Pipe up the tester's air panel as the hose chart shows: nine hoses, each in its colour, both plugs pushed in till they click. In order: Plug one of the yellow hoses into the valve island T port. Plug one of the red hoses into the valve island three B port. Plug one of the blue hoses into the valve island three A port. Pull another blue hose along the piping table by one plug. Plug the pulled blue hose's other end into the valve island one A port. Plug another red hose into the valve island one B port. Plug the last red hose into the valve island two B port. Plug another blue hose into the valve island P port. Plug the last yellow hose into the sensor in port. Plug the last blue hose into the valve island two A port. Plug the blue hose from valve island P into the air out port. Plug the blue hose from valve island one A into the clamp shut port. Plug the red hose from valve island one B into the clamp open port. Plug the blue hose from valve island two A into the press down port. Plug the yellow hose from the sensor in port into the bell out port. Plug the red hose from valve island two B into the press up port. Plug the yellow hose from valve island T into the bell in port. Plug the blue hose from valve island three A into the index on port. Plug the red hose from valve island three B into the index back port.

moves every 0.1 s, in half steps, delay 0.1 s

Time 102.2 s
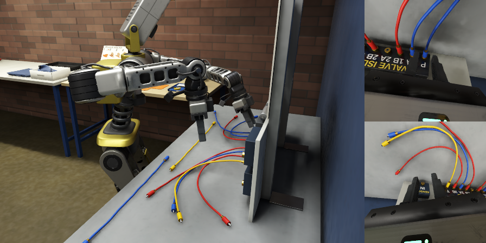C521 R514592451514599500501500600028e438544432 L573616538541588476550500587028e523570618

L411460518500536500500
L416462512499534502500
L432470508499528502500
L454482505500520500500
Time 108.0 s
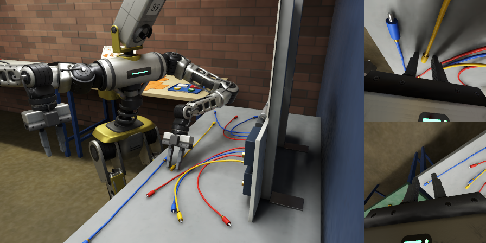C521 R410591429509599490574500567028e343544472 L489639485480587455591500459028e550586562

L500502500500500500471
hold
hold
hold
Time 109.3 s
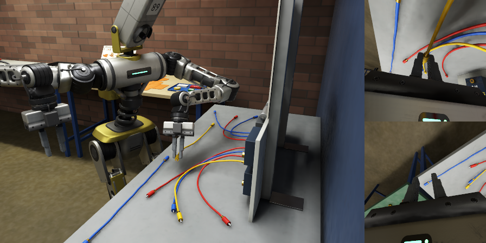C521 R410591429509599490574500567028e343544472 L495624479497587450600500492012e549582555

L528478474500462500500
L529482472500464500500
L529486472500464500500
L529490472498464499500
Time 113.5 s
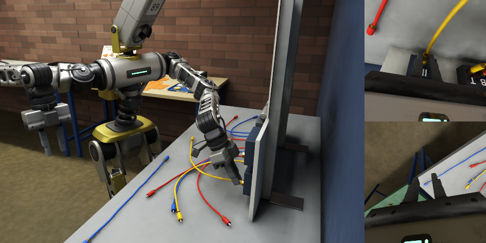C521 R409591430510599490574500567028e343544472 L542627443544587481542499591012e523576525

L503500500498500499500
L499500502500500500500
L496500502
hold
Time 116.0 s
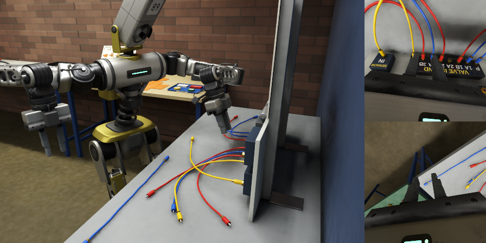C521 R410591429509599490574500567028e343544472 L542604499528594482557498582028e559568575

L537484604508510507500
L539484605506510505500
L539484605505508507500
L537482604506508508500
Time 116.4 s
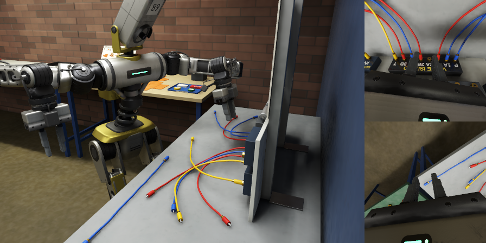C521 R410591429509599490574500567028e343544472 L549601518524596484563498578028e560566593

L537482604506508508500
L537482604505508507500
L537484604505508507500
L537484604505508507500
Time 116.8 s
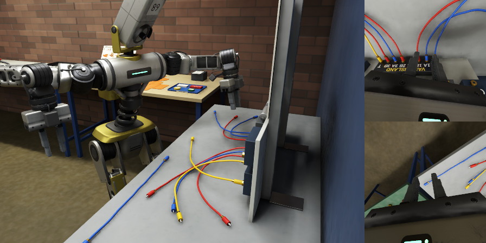C521 R410591429509599490574500567028e343544472 L557597540518597485567499574028e554561618

L537482601505508507500
L534484593506508505500
L530486581506506505500
L525488569505506504500
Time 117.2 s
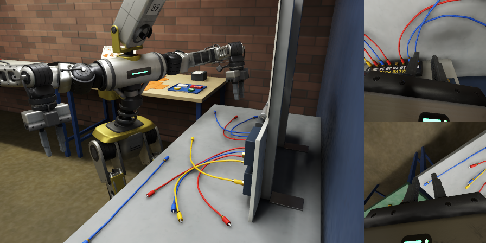C521 R410591429509599490574500567028e343544472 L565593564512599488572500569028e540554640

L520490557503504503500
L512494535502502501500
hold
hold
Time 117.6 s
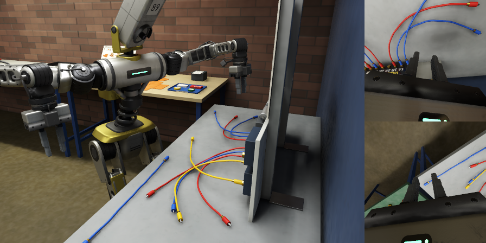C521 R410591429509599490574500567028e343544472 L569591574510599489574500567028e535552644

hold
B500500501
B500500511
B500500527
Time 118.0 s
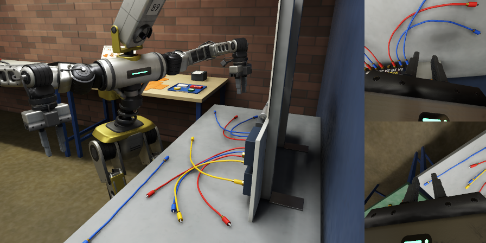C521 R410591429509599490574500567028e343544472 L569591574510599489574500567028e535552644

R503500500 L500500503 B500500544
B500500556
B500500560
R500500500 B500500556
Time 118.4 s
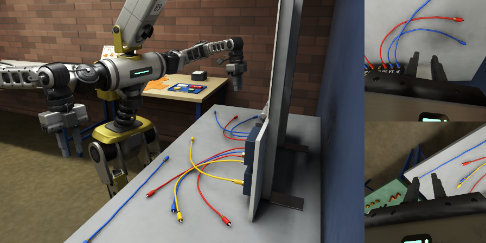C521 R429591427511599492564500577028e359544458 L566591592511599491564500577028e520552659

B500500545
B500500528
hold
R497500500 L500500497
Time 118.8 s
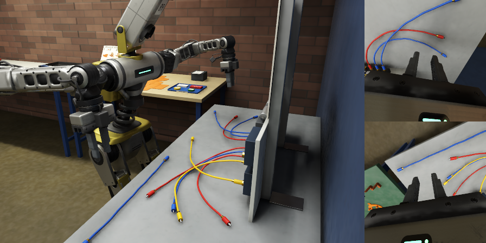C521 R444591427511599493555500584028e368544451 L561591607512599492555500584028e510552666

hold
hold
R500500500
hold
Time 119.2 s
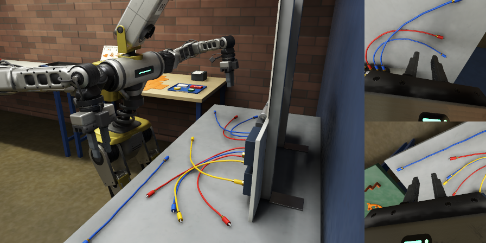C521 R443591427511599493555500584028e368544452 L561591606512599492555500584028e511552666

hold
R509504513501490498500
R520510525501480496500
R528514535501472493500
R531516543502468491500
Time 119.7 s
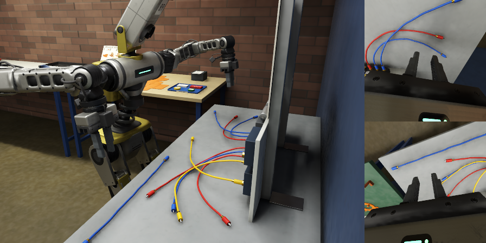C521 R446593430514599494547498588028e368544451 L561591606512599492555500584028e511552666

R533518547504466490500
R536520547504464490500
R536518547502462491500
R534518546504464493500
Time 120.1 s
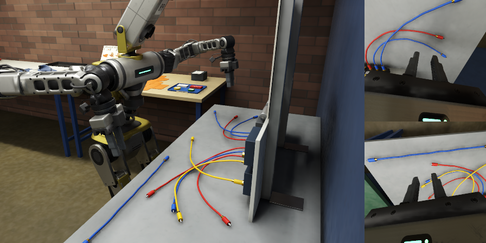C521 R453597440521598501522494597028e370546450 L561591606512599492555500584028e511552666

R533518547504464493500
R535518549504464490500
R535518549504464490500
R533518547502464491500
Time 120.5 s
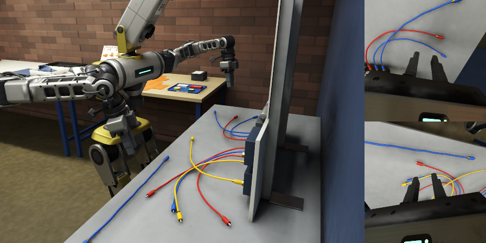C521 R461601451527596511491491599028e375552445 L561591606512599492555500584028e511552666

R533518547502464491500
R533518547504464490500
R532518549504464490500
R531518550502464491500
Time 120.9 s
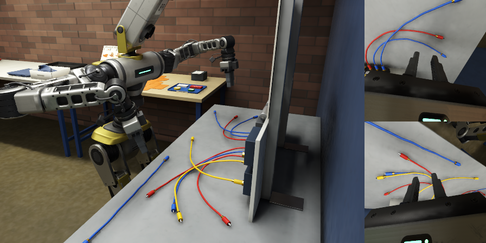C521 R468604460529594519468491594028e380557442 L561591606512599492555500584028e511552666

R529518552502464491500
R528518553502464491500
R525516553502464491500
R524516555502464491500
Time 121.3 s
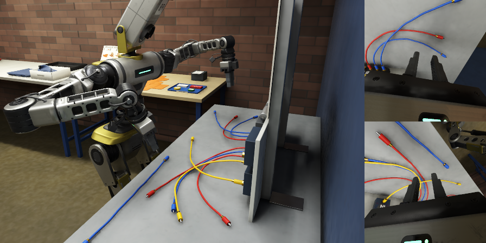C521 R474608472528592528443492582028e388566438 L561591606512599492555500584028e511552666

R521518558505464491500
R519518561504464490500
R515518566502466491500
R512520569502466491500e548536499
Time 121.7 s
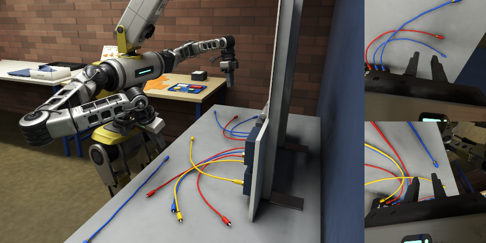C521 R478612484525589538423495564028e397575436 L561591606512599492555500584028e511552666

R511528570502464491500e548538502
R511538570502466491500
R509556560502476494500
R507570543503486497500
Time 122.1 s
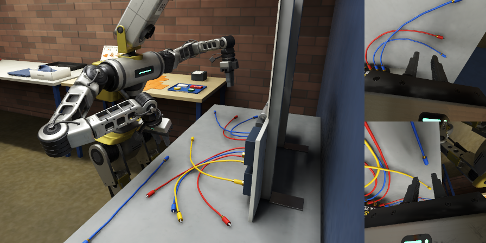C521 R481619499520587545409499542028e408584437 L561591606512599492555500584028e511552666

R505564525501494498500
R504548514
R503526505
R502510501
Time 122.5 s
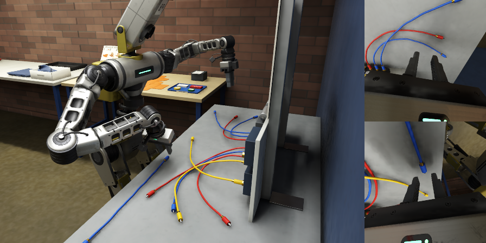C521 R482632505519587546408500539028e411592440 L561591606512599492555500584028e511552666

hold
hold
R498510499
R500522497
R500528497
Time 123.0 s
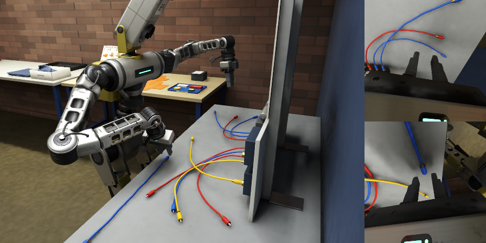C521 R482633505519587546408500539028e410592441 L561591606512599492555500584028e511552666

R500526500
R500520500
R500512500
R500508500
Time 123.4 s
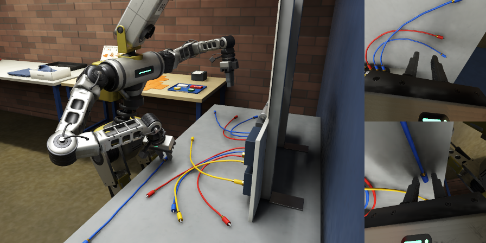C521 R482638504519587546408500539028e409594442 L561591606512599492555500584028e511552666

hold
hold
R500502500500500500472
hold
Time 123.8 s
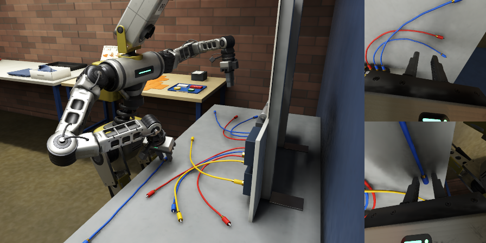C521 R482639504519587546408500539027e409594442 L561591606512599492555500584028e511552666

hold
hold
R501496498
R506476500500504500500
R514452502500510500500
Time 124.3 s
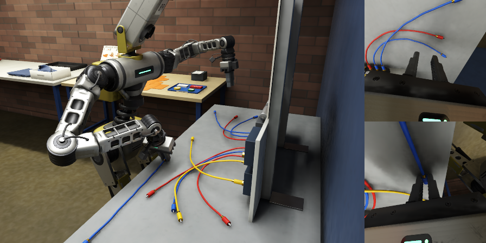C521 R482638504519587546408500539012e410594441 L561591606512599492555500584028e511552666

R530444508500522500500
R545448510500532500500
R552456510500536500500
R553460509500538500500
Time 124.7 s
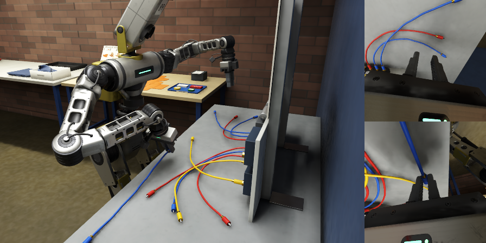C521 R489627506527587542416500555013e418594441 L561591606512599492555500584028e511552666

R555466510500538500500
R556472509498538499500
R557478510498538499500
R557482510500538500500
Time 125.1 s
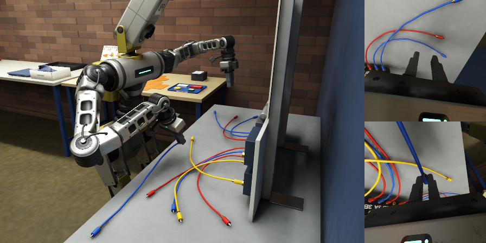C521 R501620507538587532435500576013e431597445 L561591606512599492555500584028e511552666

R560486510500538500500
R560490510500538500500
R562494511500536500500
R562496511500536500500
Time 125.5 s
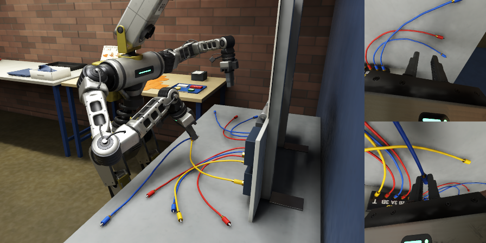C521 R514618510545587521459500591013e445599451 L561591606512599492555500584028e511552666

R562498511501538498500
R562498511500538497500
R563498510498538499500
R563498510500538500500
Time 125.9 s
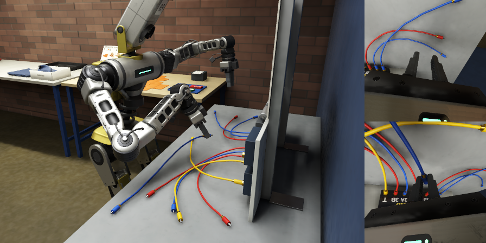C521 R525617512549587509482500598013e454600458 L561591606512599492555500584028e511552666

R562500511500536500500
R559498511500536500500
R559498511500538500500
R560498510498538499500
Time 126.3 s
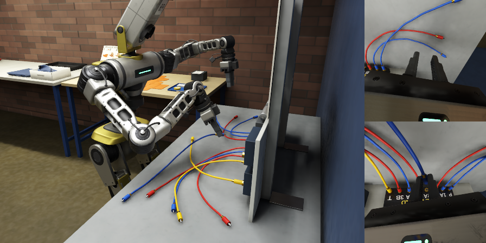C521 R540617514549587494513500599013e469598472 L561591606512599492555500584028e511552666

R566506507498536499500
R568514504501532498500
R564526497501524498500
R556536487500514500500
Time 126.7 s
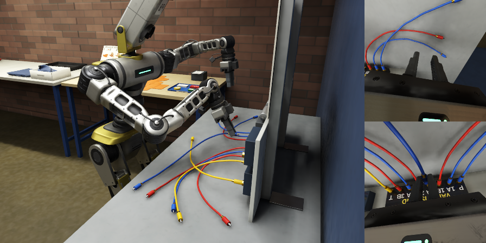C521 R554619515546587481538500593013e477594483 L561591606512599492555500584028e511552666

R546538484498506499500
R533532486
R518520492
hold
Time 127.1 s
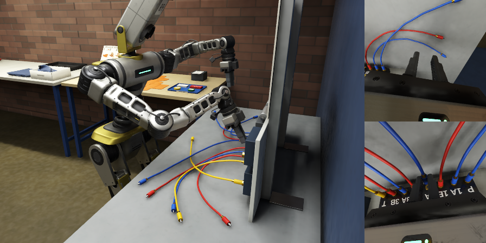C521 R563626513545586478542501591013e479594486 L561591606512599492555500584028e511552666

hold
hold
R510500495503500503500
R519500487502500504500
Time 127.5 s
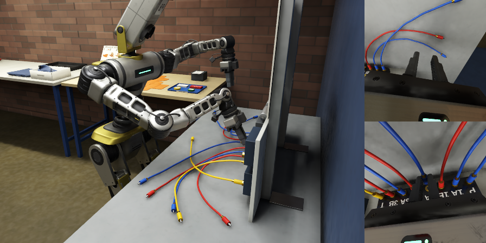C521 R563627512546586479542500591013e479594486 L561591606512599492555500584028e511552666

R523500486502500504500
R519500490
R518500492
R515500492500500500500
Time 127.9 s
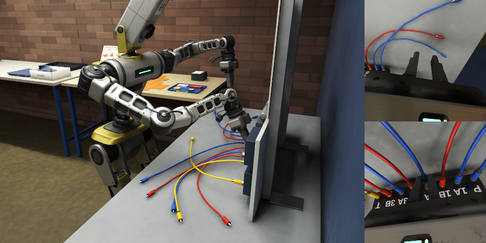C521 R568627510543588480542500591013e481591488 L561591606512599492555500584028e511552666

R515500495
R515498495
R517498493498500499500
R522500490498500496500
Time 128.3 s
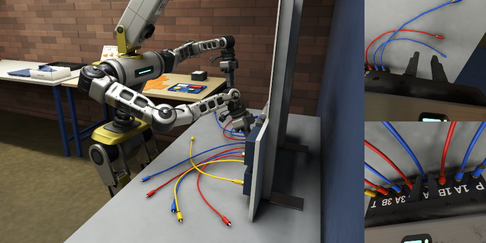C521 R571627508543588480542500591013e482588490 L561591606512599492555500584028e511552666

R523500488
R527500487498498493500
hold
R519500490498500493500
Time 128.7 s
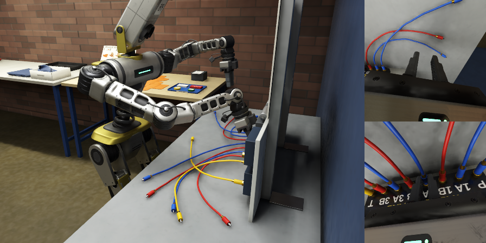C521 R572627508543588480542501591013e483587491 L561591606512599492555500584028e511552666

R510500495500500497500
R501500498501500498500e498498490
R497500500
R496500502
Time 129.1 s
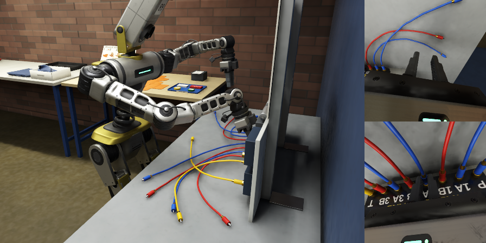C521 R572627508543588480542500591013e483587490 L561591606512599492555500584028e511552666

hold
hold
R496500502500500503516
hold
